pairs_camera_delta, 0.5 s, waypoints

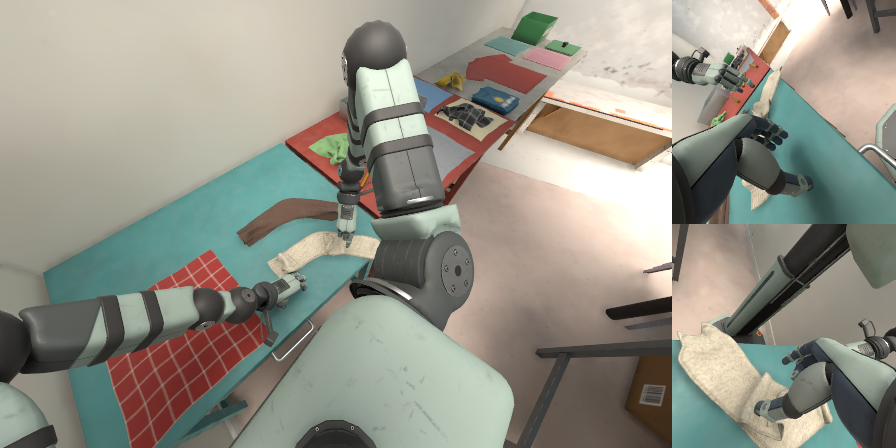R 40 33 698, 0 52 85, -13 84 -52, 41, tips 12 3 104, 12 76 106, 5 37 62, -8 34 56. L -119 203 626, -2 53 85, -69 60 -39, 59, tips 13 -4 104, 17 -75 105, 3 -75 105, -10 -75 102. Base. Head -52 58. Camera 1491, 0 -53 -85

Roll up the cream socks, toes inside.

R: position x=-38 y=-3 z=-1 rotation rx=+0.0 ry=-0.2 rz=+0.1 grip=-1 thumb thumb_x=+0 thumb_y=+0 thumb_z=+0 index index_x=+0 index_y=+0 index_z=+0 middle middle_x=+0 middle_y=+0 middle_z=+0 ring ring_x=+0 ring_y=+0 ring_z=+0 | L: position x=+0 y=+0 z=+0 grip=+1 thumb thumb_x=+0 thumb_y=+0 thumb_z=+0 middle middle_x=+0 middle_y=+0 middle_z=+0 ring ring_x=+0 ring_y=+0 ring_z=+0 | base forward=+0 left=+0 turn_left=+0.0
